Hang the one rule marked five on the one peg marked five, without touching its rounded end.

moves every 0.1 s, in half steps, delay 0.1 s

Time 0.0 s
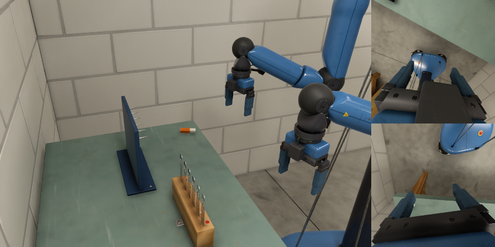C529 R549638524500600500556500417094e625605514 L574638418500600500444500583094e652599423

hold
B500497500
B501488500
B503477500
B504467500
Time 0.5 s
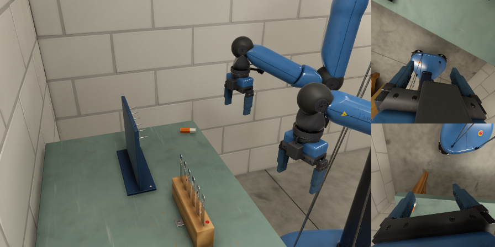C529 R546637528499600501556501417094e621605518 L571638422500600500444499583094e648599427

B505459500
B506452500
B506449499
B506448499
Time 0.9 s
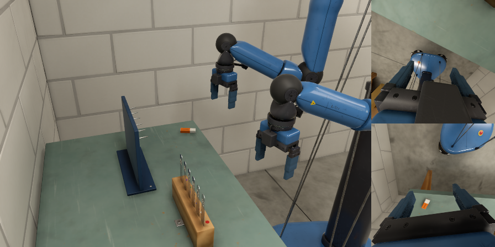C529 R530638546500600500556500417094e608605534 L555638440500600500444500583094e635599443

B506450500
B506454500
B505462500
B504470500
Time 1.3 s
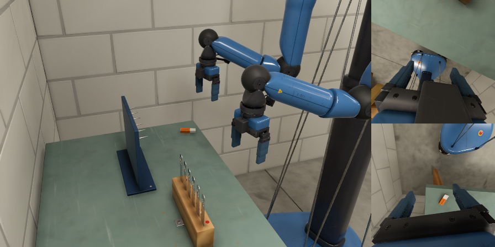C529 R517639561500600500556500417094e594605549 L543638455501600500444501583094e621599458

B502480500
B501490500
hold
hold
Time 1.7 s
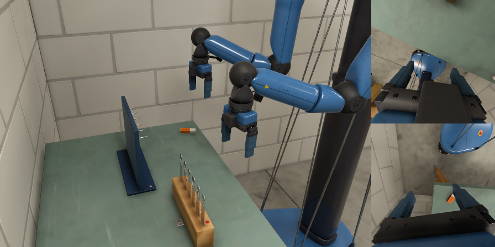C529 R515638564500600500556500417094e591605554 L540638458500600500444500583094e618599462

hold
hold
hold
hold
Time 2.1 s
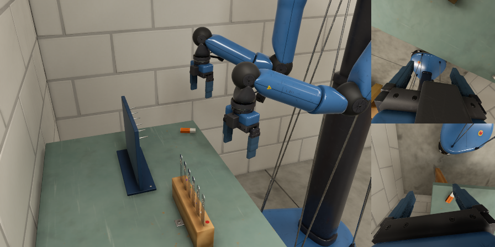C529 R515638563500600500556500417094e591605554 L540638457500600500444500583094e618599462

hold
hold
hold
R502500492502494502497 L508492488500496504500
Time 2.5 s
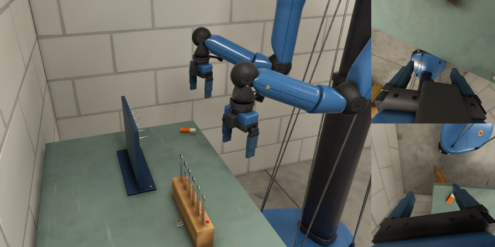C529 R516638563500600500556500417094e591605554 L541638457500600500444500583094e618599462

R501500482504488504490 L513486478500494508500
R501500468508478506500 L517484471498492510500
R503502454514468508484 L521480465498490510500
R504502436518456509500 L529472455498488512500
